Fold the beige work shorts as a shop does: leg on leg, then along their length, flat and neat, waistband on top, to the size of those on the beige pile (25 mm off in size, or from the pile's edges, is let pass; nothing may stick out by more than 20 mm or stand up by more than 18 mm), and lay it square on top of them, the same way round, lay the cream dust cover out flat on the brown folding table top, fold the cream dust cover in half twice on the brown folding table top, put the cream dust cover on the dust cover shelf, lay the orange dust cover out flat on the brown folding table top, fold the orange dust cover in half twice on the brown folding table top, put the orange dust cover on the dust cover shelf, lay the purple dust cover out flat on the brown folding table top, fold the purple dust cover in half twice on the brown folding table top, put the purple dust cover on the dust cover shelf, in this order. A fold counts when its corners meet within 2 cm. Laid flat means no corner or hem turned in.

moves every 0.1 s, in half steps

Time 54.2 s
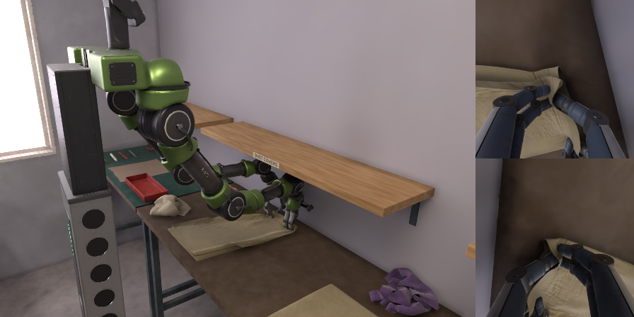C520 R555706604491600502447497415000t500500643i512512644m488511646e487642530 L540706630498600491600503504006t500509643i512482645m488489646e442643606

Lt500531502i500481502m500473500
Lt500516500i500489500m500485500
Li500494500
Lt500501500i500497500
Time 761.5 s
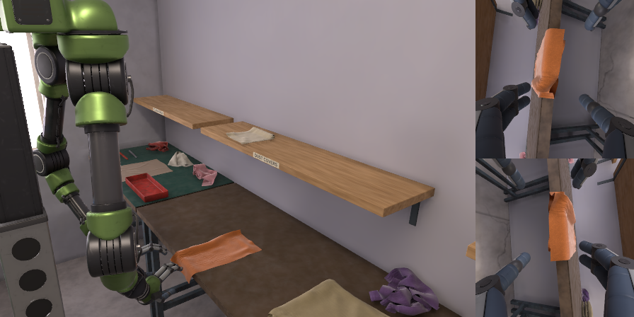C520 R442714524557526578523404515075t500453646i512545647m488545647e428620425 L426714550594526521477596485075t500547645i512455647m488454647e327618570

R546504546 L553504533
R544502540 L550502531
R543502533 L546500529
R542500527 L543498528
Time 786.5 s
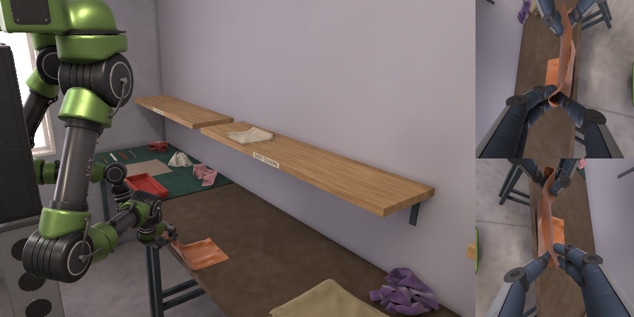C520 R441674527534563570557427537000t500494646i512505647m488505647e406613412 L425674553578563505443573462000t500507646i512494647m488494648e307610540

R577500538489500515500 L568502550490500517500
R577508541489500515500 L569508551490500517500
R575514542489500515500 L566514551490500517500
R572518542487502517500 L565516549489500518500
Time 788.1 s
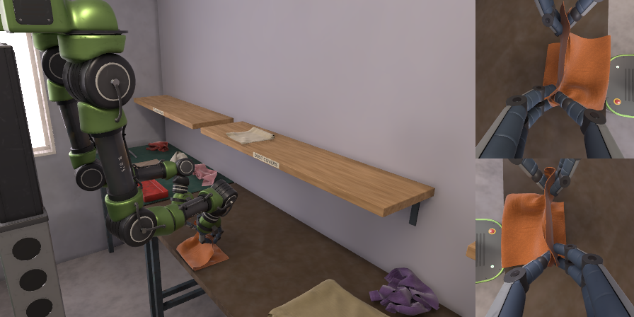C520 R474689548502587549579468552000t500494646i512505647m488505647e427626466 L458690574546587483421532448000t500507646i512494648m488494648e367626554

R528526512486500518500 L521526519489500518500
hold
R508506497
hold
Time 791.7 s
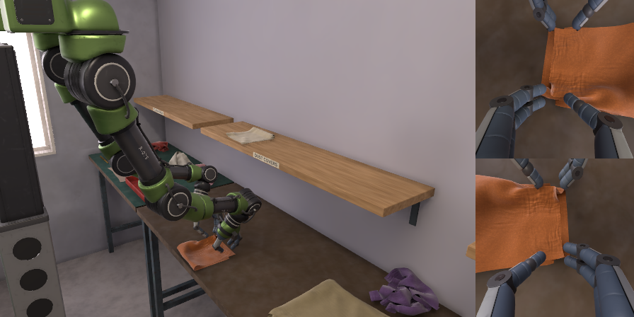C520 R487701556492591542582483554027t500478645i512521646m488521646e448618485 L471701583535591476418517446027t500522645i512479646m488479646e393618568

R513476508506500488500 L513478508507500490500t500493498i500506499m500506499
R513472508506500488500 L514474509507500490500t500500501i500500501m500500501
R511470509507500490500 L513470511506500488500t500502501i500498501m500498501
R509458506507500490500 L510458507506500488500t500504501
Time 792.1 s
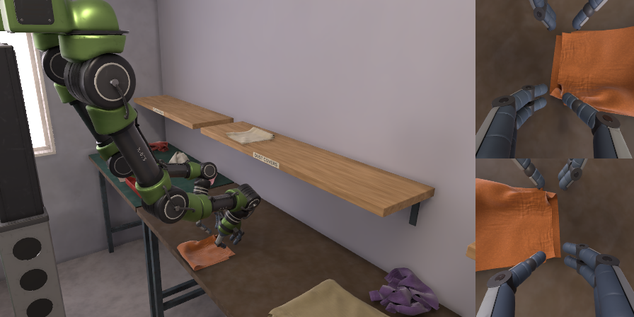C520 R489697557497589545581476553027t500478645i512521646m488521646e446619484 L473697585540589480419524447024t500521646i512480647m488480647e391619567

R505446504507500490500 L505446504507500490500m500499500
R503436500506500491500 L500436500506500491500
R500434500506500491500 L499434498507500493500
R500450500 L499450498
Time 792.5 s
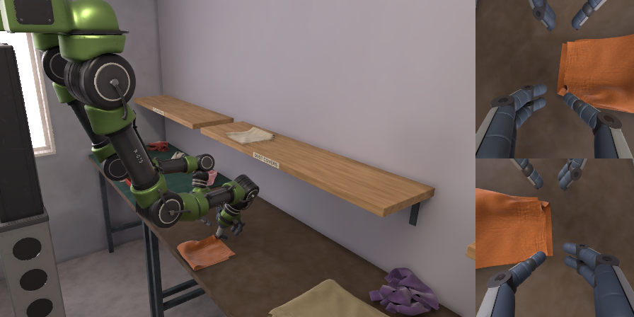C520 R490688558502588548580470553026t500478645i512521646m488521646e443621481 L474688586544588483420530448026t500522645i512479647m488479647e387621565

L499472498502500496500
hold
hold
hold
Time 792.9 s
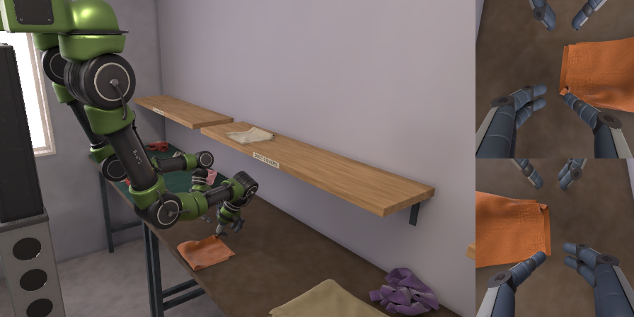C520 R490686558503588548579469552026t500478645i512521646m488521646e442621480 L474685586545588483421531448026t500522645i512479647m488479647e386621564

L499498498
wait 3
R496498498 L499498498
hold
hold
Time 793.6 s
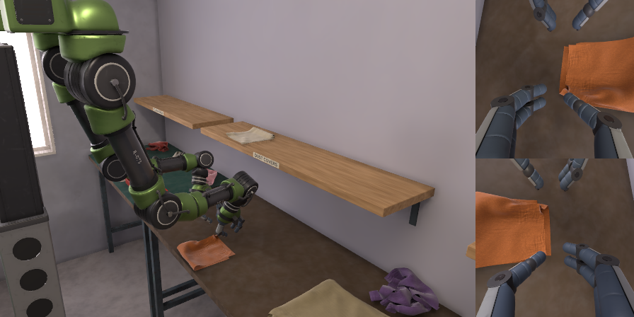C520 R490685558503588548579469552026t500478645i512521646m488521646e442621480 L474685586545587483421531448026t500522645i512479647m488479647e386621564

R499498498
R499498498
hold
L499498498
R503498493499492498500t500495500i500505500m500505500 L495498504503508500500t500505500i500495500m500495500
R510500483497478492500 L490498510510522500500
R517500475493466487500 L486500518516534501500
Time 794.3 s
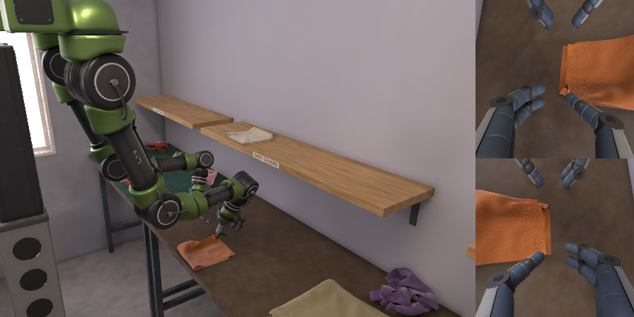C520 R491685557502588548577468555033t500474645i512524646m488525646e442621480 L473685586545588483419532451033t500526645i512476647m488476647e386621564

R520500470493458483500 L485500523518542501500m500498500
R524500468491454481500 L484500526520546500500
R524500465490454480500 L483500527521548502500
R523500466490452480500 L482500526523548501500
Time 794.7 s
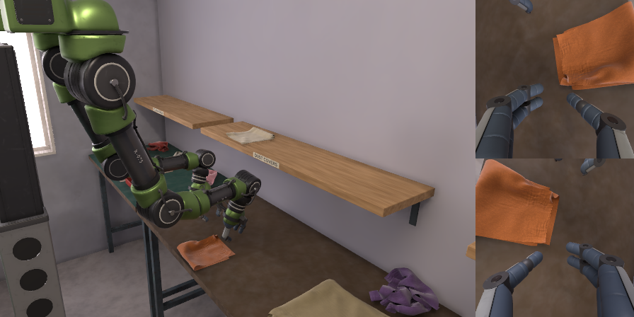C520 R494686552499590544559465573036t500473645i512526646m488526646e443621481 L471686590540590482410536475036t500527645i512474647m488474647e388621565

R523500466490452480500 L482502526523548501500
R523500466490452480500 L482502526523546501500
R523502466490454480500 L482502526521546502500
R523502466490454480500 L483500525521546502500
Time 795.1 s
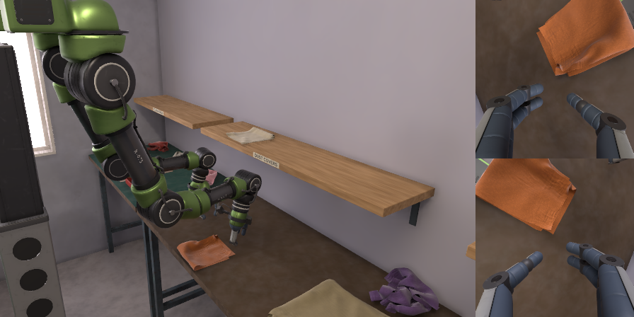C520 R498686547498592540534463587036t500473645i512526646m488526646e443621480 L468686594535592483407537503036t500527645i512474647m488474647e388621565

R523502466490454480500 L483500525521548502500
R519500472491454481500 L485500521520548500500
R511502482491454481500 L489500515520546500500
R506502491491454484500 L493502507517546500500
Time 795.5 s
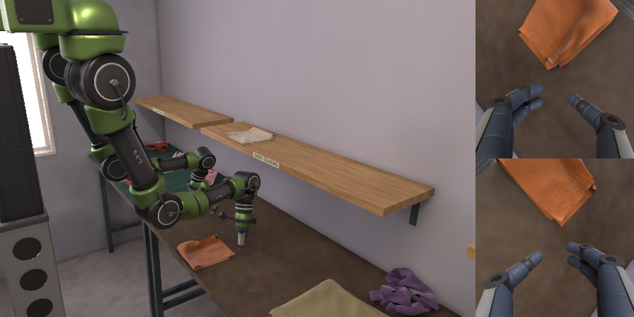C520 R502687543498594535507466594036t500473645i512526646m488526646e442621480 L466686598531594484411534531036t500527645i512474647m488474647e387621564

R502502496491456484500 L495502504517544500500
R502502496492456486500 L496504501517544500500
R500504497494456485500 L497504500517544500500
R499504496494456485500 L497502500516544501500
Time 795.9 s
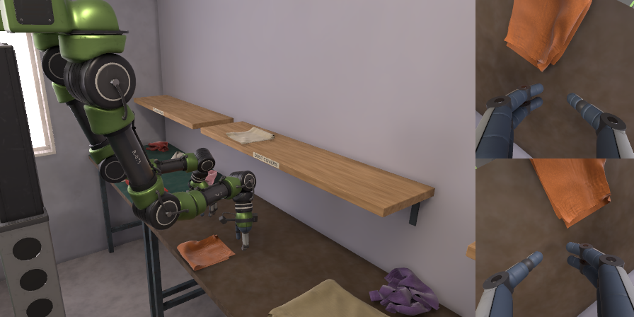C520 R502687542497595530482470594036t500473645i512526646m488526646e440622480 L465687599527595485422530554036t500527645i512474647m488474647e385622562

R498504497494456485500 L498502501516544501500
R499502496492456486500 L498502501516544501500
R500502497492456486500 L498504501517544500500
R500502497494456485500 L497504500517546500500
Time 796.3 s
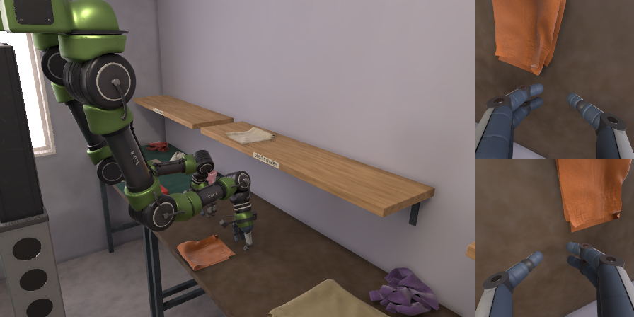C520 R502688542498597526458476587036t500473645i512526646m488526646e438622478 L465688599523596487437525574036t500527645i512474647m488474647e384623560

R499504498494456485500 L497502500517544500500
R497504500495454486500 L499502498516546501500
R494504505496454488500 L503504493512546499500
R491504509497452490500 L505506489510546497500
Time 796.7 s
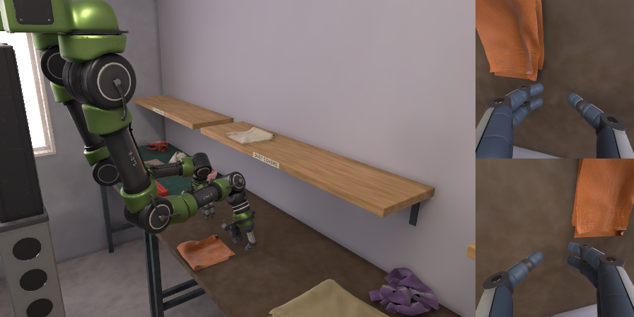C520 R502689542499597522436482575036t500473645i512526646m488526646e436623477 L465689599520598490457518589036t500527645i512474647m488474647e381623558

R491506511499452491500 L508506487508546497500
R491506511499452491500 L508506487508548497500
R491506511500454493500 L508506487508548497500
R491506511500454493500 L507506485508548497500
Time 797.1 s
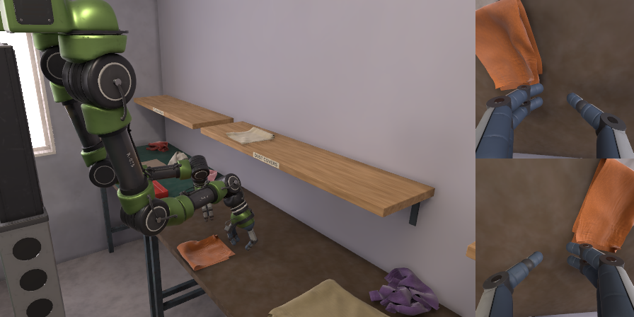C520 R501690544498598521418486556036t500473645i512526646m488526646e433624475 L466690597518598489482514597036t500527645i512474647m488474647e378624557

R491506511500452493500 L507504485508548497500
R489506513500452493500 L508504487508548497500
R489506513500452493500 L508506487506546498500
R489506513500452493500 L507506485506546498500
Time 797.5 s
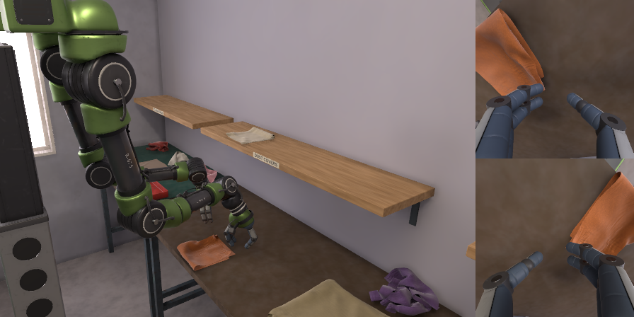C520 R500691546496598519406490533036t500473645i512526646m488526646e432624473 L468691595516598488508511599036t500527645i512474647m488474647e376625556

R491506514500452493500 L507506485508546497500
R489508515500452493500 L510508483506548498500
R484512519498452494500 L515510477506548498500
R479514525499452496500 L519514472504550499500
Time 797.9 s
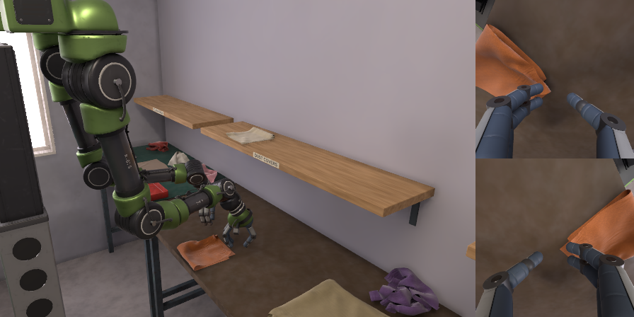C520 R498692548494598517401493507036t500473645i512526646m488526646e431625472 L469692592514598487533507594036t500527645i512474647m488474647e375625555

R477516529499452498500 L522516469503550500500
R479516532499452498500 L522518469503550500500
R479518532499450498500 L524518468503548500500
R477518534499450498500 L523518466503548500500
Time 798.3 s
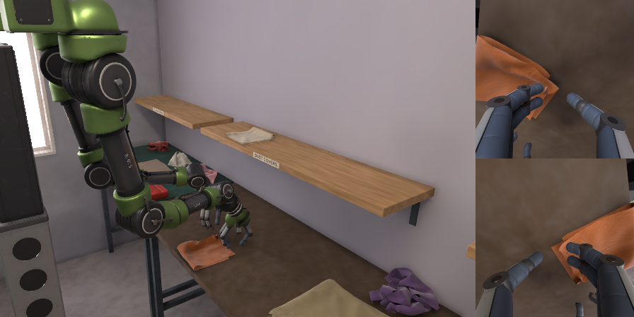C520 R495695553491599514402494481036t500473645i512526646m488526646e431624473 L473695588510599486557506582036t500527645i512474647m488474647e376625555

R477516534500450497500 L523518466503548500500
R477516534500452497500 L521518468503548500500
R477518534499452498500 L521518468503550500500
R480516527499460498500 L519516472502542499500
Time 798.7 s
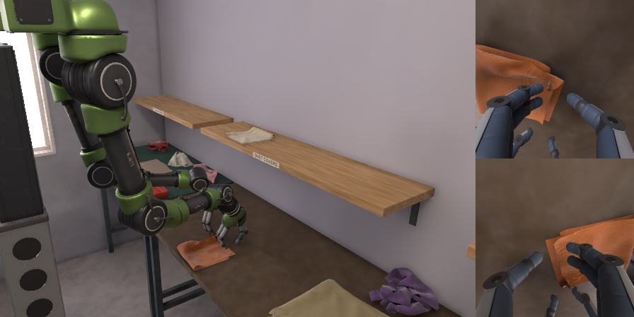C520 R491698559489599511411495456036t500473645i512526646m488526646e432624476 L476698583505599486576506565036t500527645i512474647m488474647e379624556

R487510517499472498500
hold
R497500502 L500500497500504500500
hold
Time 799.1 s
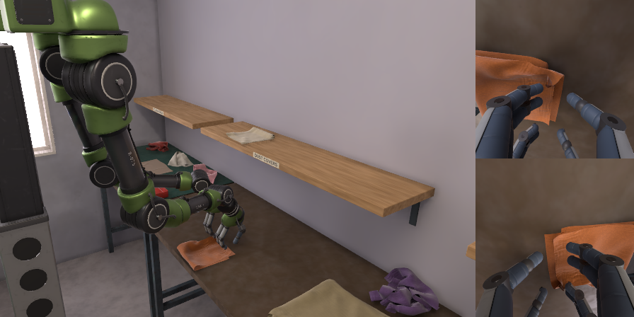C520 R490700561488599509417495445036t500473645i512526646m488526646e433623477 L478700580504599486583505555036t500527645i512474647m488474647e380624556

L499498498
hold
R499502498 L499502498
R499510498500500503500 L499510498498500501500
R500518497 L499518498498500504500
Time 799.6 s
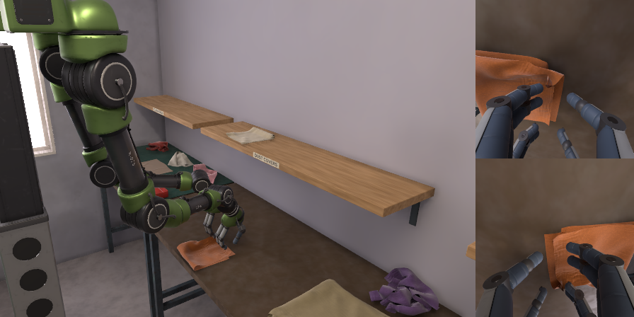C520 R490700561488599509417495445036t500473645i512526646m488526646e433623477 L478700580503599485583505555036t500527645i512474647m488474647e381624556

R500524497498500504500 L499522498
R502526499498500504500 L502524499498500504500
R502526499498500504500 L500524497498500504500
R502526499496500505500 L500524497496500505500
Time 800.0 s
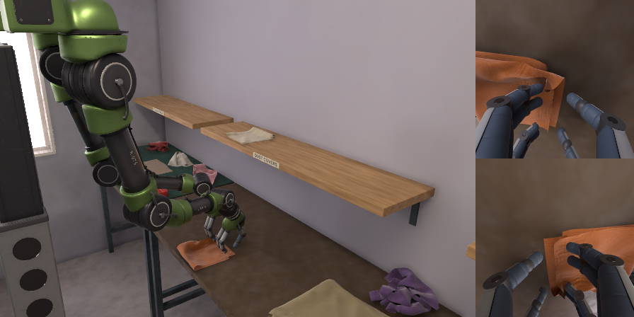C520 R490704561486599507417492445036t500473645i512526646m488526646e435623479 L478704580501599484583508555036t500527645i512474647m488474647e383623557

R502526499 L499524498
R502522499 L499520498497500502500
R500514500498500501500 L499514498
R499506498
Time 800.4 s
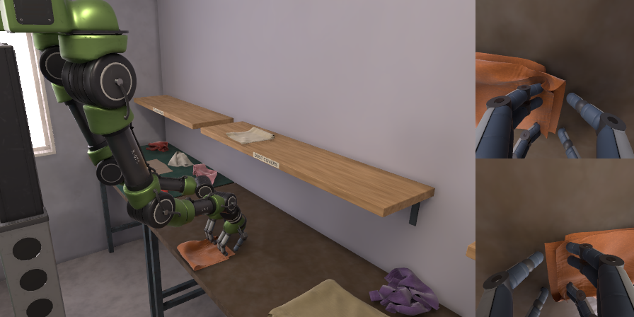C520 R491708561484599506417490445035t500474645i512526646m488526646e437622481 L478707580499598482583510555035t500527645i512474647m488474647e386622558

hold
Rt500498501
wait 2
R494504495498500504500t500503501i500496500m500495500 L495504496498500504500t500496501i500506500m500506500
L494504495
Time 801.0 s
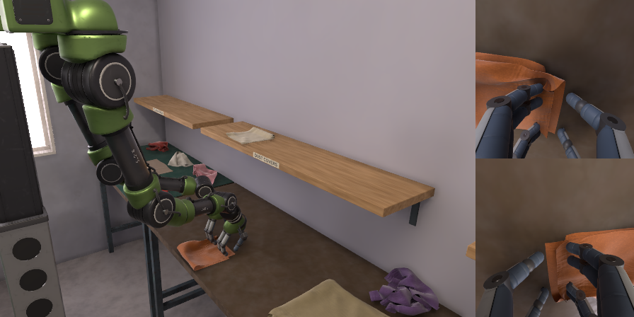C520 R491708561484599506417490445034t500475645i512525646m488526646e437622482 L479707580500598482583510555034t500526645i512475647m488475647e386622558

R490506493496500505500i500496500 L491504494497500507500i500506500m500506500
R489506491495500506500t500505500i500496500m500495500 L487506492496500508500t500495500i500504500m500504500
R487506489495500506500i500496500 L487506492t500496499i500503499m500503499
R487508489496500508500t500501500i500500501m500499500 L487506492495500506500t500493498i500506498m500505498
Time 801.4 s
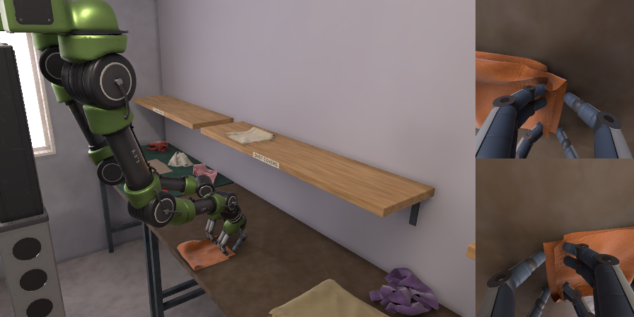C520 R490707561482598505417488445025t500478645i512520646m488520646e437622482 L478707580497598481583513555023t500522645i512481647m488482647e386622558

Rt500504499i500497499m500497499 Lt500491497i500507498m500507498
Rt500507498i500495499m500495499
R493506493t500508498i500494498m500494498
Lt500499500
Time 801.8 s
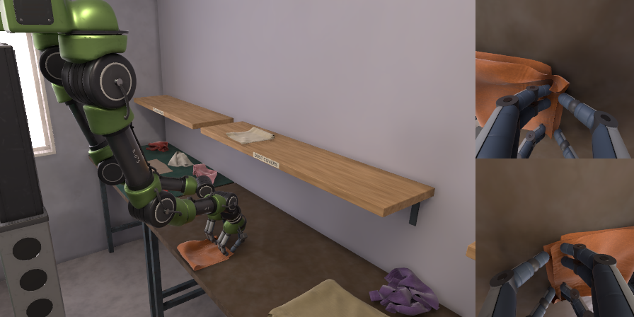C520 R489708560480598504417486445015t500484643i512516645m488515645e437622482 L477708579495598480582515555010t500514643i512487645m488488645e387622558

Rt500504499i500496499m500496499 Lt500501501i500501500m500500501
Rt500502500i500498500m500498500 Lt500502502i500500501m500498501
Rt500500501m500500501 Li500499501
Rt500500501m500500501
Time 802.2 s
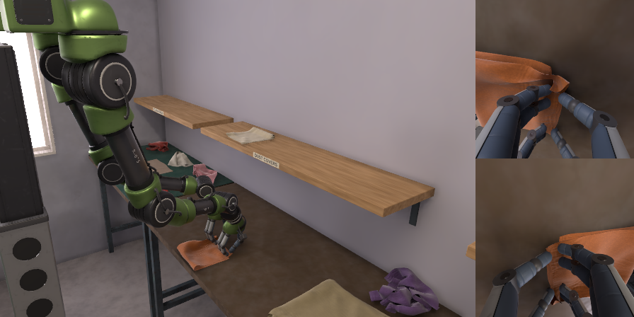C520 R489708560480598504418485445009t500487643i512513645m488513645e437622482 L477708579495598480582516555010t500514644i512487646m488487646e387622558

R499502498502500496500t500502500i500498500m500498500 L499502498503500498500t500499500i500502500m500502500
R499504498508500487500t500503499i500497499m500497499 L500504500509500489500t500496499i500505499m500505499
R496504498511500482500t500503499m500497499 L500504500511500482500t500496499
R492502496i500497500 L496502498t500496499m500504499
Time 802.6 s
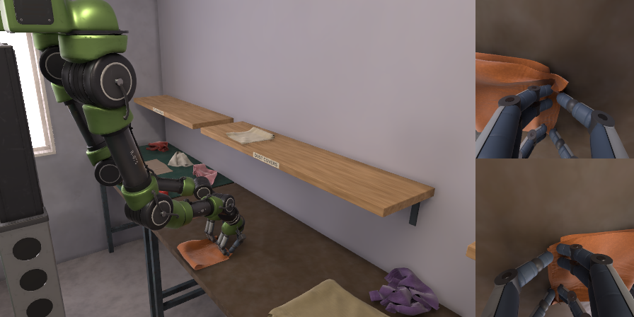C520 R489708560486599507417492445005t500489643i512511644m488510645e436622480 L477708579501599483583509555004t500511643i512489645m488491645e384623557

R492502496505500494500t500502500m500498500 L494502495504502492500t500497499i500504499m500503499
R492502496500500500500 L494502495500502500500t500497499i500504499
R494502495498500504500t500502500 L494502495498500504500t500497499
R492502496496500505500t500503500i500499501m500498500 L492502496m500501500
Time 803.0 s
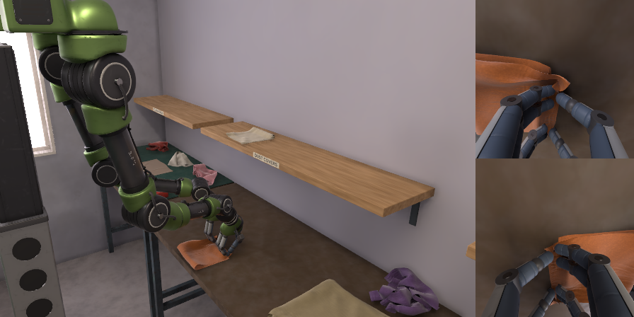C520 R488708559486599508417493445002t500489643i512508644m488509645e434623478 L477708579501599484583508555001t500510643i512492645m488493644e382623556

R492502496t500503499i500499500 L491502494498500504500m500501500
R492502496t500503499
Rt500504499i500499500m500498500 Lt500497499m500501500
L495502496498500501500
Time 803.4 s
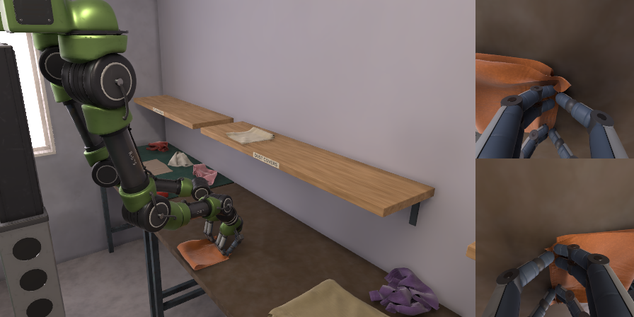C520 R488708559485599507417491445000t500491643i512508644m488507645e434623478 L476708578500599483583509555000t500510643i512493644m488494644e382623556

L496502498i500502500
R498502497i500498500
Rt500503499m500499500 Lt500497499
hold
Rt500508497i500494498m500496498 Lt500492497i500505498m500504498
R495502496t500510496i500493498m500494498 L496502498t500490496i500507497m500506498
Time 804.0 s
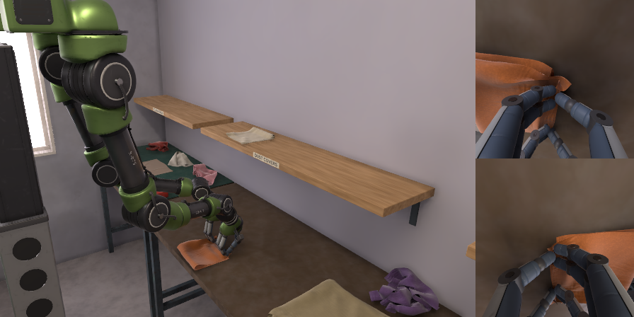C520 R488708559485599507417491445000t500493643i512507644m488504644e434623478 L476708578500599483583510555000t500507642i512494644m488496644e382623556

R495502496498500501500i500493498m500495498 L493500497
R495500496i500493497m500495498 Li500506498m500504499
R495500496t500508496i500492497 Lt500493497i500507498
R495500496 L496498498498500501500m500504498
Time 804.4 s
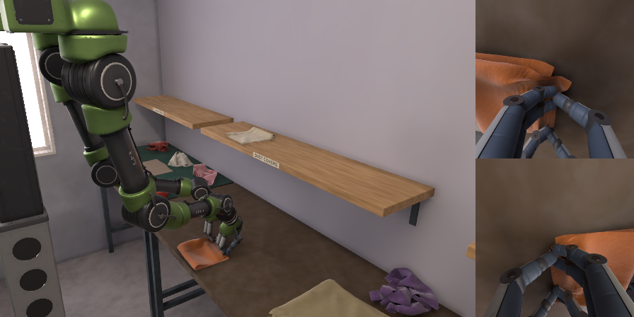C520 R487708558485599506417490445000t500495642i512505644m488503644e434623478 L476708578500599483583510555000t500506642i512495644m488497643e382623556

R494496495 L495494496
R492490496t500507497 L492488496t500492497
R492484496 L492482496
R492478496501500502500t500505498i500495498m500497499 L494478495t500497499i500502499m500501500
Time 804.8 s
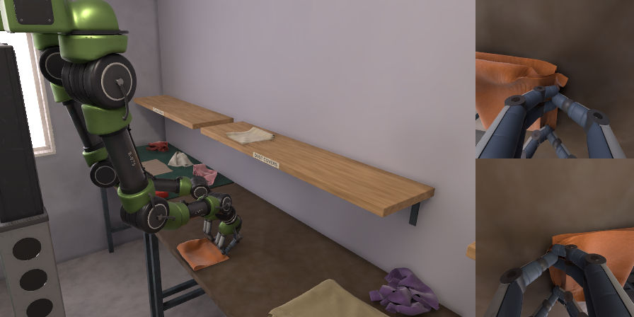C520 R486707558485599506417490445000t500496642i512505644m488503644e433623477 L475706578499598482583510555000t500504642i512497644m488497643e381624556

R494476495t500501500i500499500m500500501 L494474495t500501501i500500501m500499501
R495474496t500500501m500501501 L494476495
R495478496 L495480496
Ri500499500m500499500 L496486498t500497499i500503499m500502500
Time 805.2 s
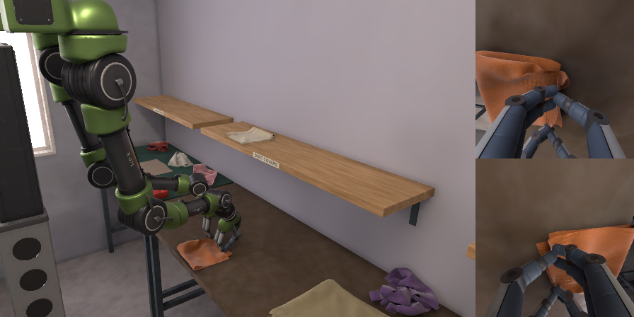C520 R486703557484598506417490445000t500495643i512505645m488504645e432624476 L474703577499598482583510555000t500506643i512496645m488496645e379624555

Lt500496498i500504498m500504499
Rt500503499i500497499m500497499 Lt500499500i500501499m500502500
Rt500505498i500496499m500496498 Lt500499500
Rt500506497i500495498m500495498 Li500501500
Rt500507496i500494497m500494497
R503498500t500503498i500497499m500497499 L496496498
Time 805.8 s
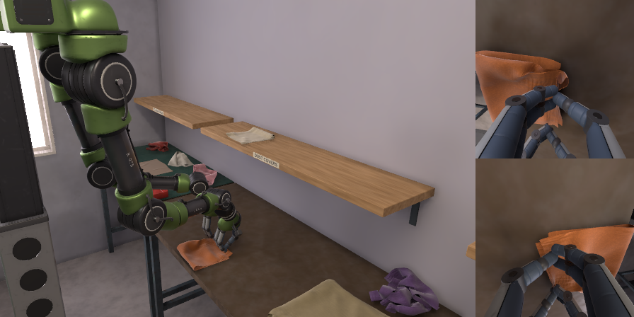C520 R485703557484598506417490445000t500496642i512504644m488503645e432624475 L474702577499598482583511555000t500506643i512496645m488496645e379624555

R507496503t500491501i500509501m500509501 L491490494t500498499i500502499
R511492505t500481503i500519502m500515501 L489484491
R511492505t500481503m500521502 L486478491
R512490506t500482502i500517501m500518501 L486478491
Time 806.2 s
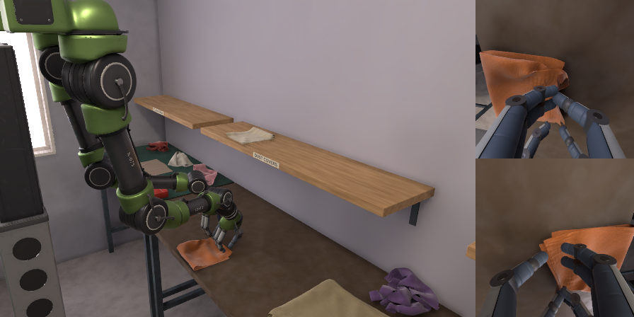C520 R487702558484598506417490445024t500479645i512520646m488519646e433624476 L472700576499598482583510555000t500505643i512497645m488496645e377625555

R512490506m500512501 L486478491
R513490508 L486478491
R512490506t500498500 L486478491
R512492506 L485478489t500497499i500502499m500502499
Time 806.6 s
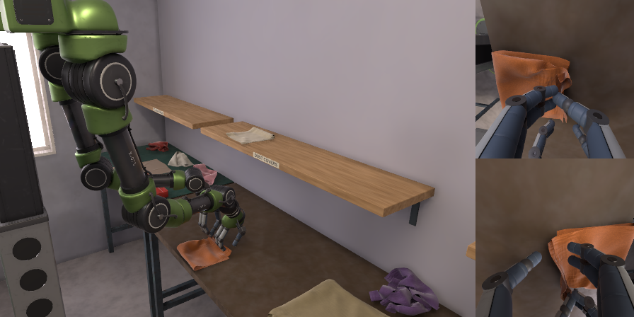C520 R489701559484598506417490445040t500471646i512528647m488527647e434623478 L470697575499598482583510555000t500505643i512497645m488496645e374625554

R512492506 L485478489t500496499i500504499m500504499
R509492506 L489482491t500494498i500505498m500505498
L491488494t500493497i500506498m500506498
Lt500491496i500507497m500507497
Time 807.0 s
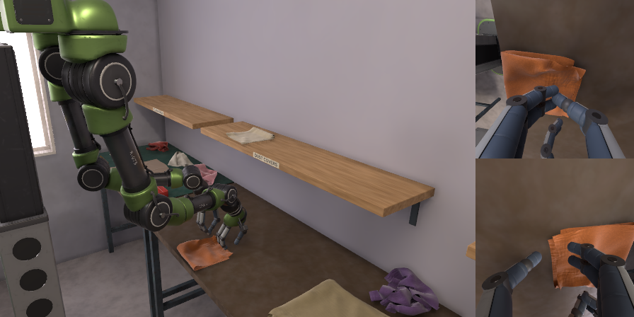C520 R491700560484598506417490445040t500471646i512528647m488528647e435623479 L469694574499598482583510555000t500504643i512497645m488497645e371626553

Lt500490495i500508496m500508496
Li500508496m500508496
hold
Ri500501500m500501500 Li500508496
R495500496497500502500t500495500i500505500m500505500 L501504504497500507500t500496497i500504498m500504498
R485502493491500509500 L504512512493500515500t500511501i500489501m500489501
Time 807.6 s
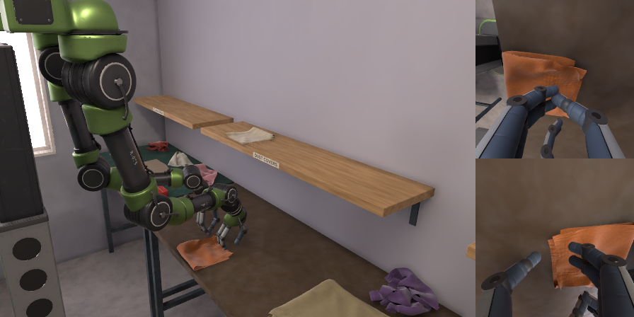C520 R490700560483598505417489445045t500469646i512530647m488530647e435623479 L468694574498598482583512555000t500504643i512497645m488497645e371626553

R479504491486500515500i500504500m500504500 L508520521489500523500t500525503i500474502m500474502
R473506490483500517500 L509524526487500527500t500523503i500477502m500477502
R472506488483500517500 L508524529487502529500t500521502i500478501m500478501
R472506488483498517500 L507524527487502529500i500488500m500488500
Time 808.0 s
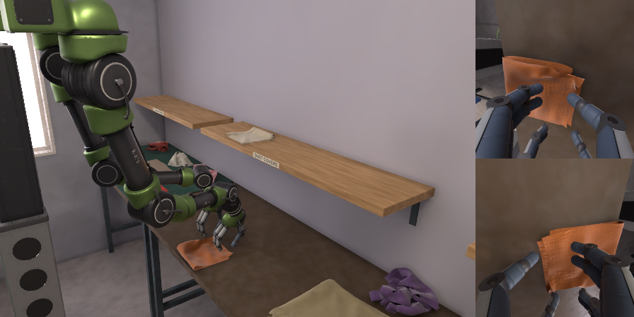C520 R487701558475597497419477447050t500466646i512533647m488532647e437622482 L470698578484595475580528553041t500530646i512471647m488472647e382623557

R475508489486498515500 L505522521488502524500
R483512493 L501522512
R490516497 L501520504
R496518498 L498520501500500503500
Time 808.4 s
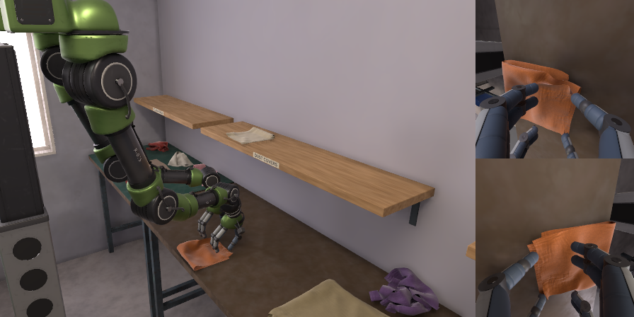C520 R484703557469595492420470447050t500466646i512533647m488533647e438621484 L470702580476592471578537551050t500534646i512467647m488467647e391620561

R497520500 L497522500
R499522498 L499522498
R498518497 L496518498
R495512494 L495510496502500499500
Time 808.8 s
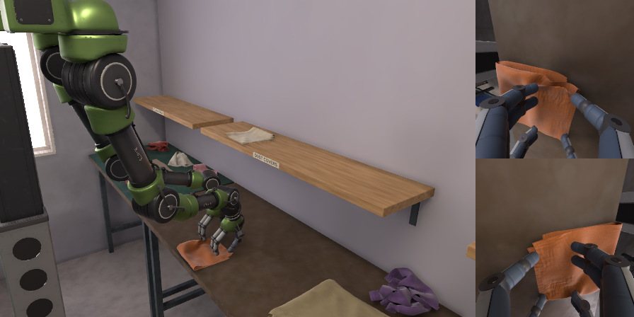C520 R484706558469595492420470447049t500467645i512533647m488533647e439620485 L470705580475592471578537551049t500533646i512467647m488467647e392620561

R490506490500500497500 L489504495502500496500t500501500
R488506487500500497500 L485504493
R487506485t500498500 L483502493t500501500
R487504485502500499500 L483502493502500499500
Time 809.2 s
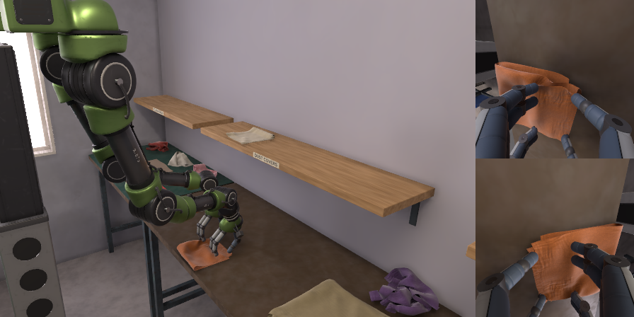C520 R483706557471596493420472447051t500465645i512533647m488533647e438621483 L469705579477593472579534551050t500534646i512467647m488467647e390621560

R487504485 L483502493502500499500
R487504485502502499500t500500501 L484502492502500499500
R485504483 L484500492502500499500
R485502483500500497500t500501501 L484500492502500496500
